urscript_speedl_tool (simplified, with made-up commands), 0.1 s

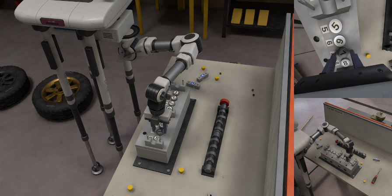R -55 1036 904, 0 100 0, 94 0 -34, 44. Base. Camera 1997, -7 68 73, 99 11 0

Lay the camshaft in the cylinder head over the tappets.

speedl(in_tool([0.099, 0.143, -0.049, 0.00, 0.00, 0.00]), a=5)
rq_move(152)
set_base([0.000, 0.000, 0.00])
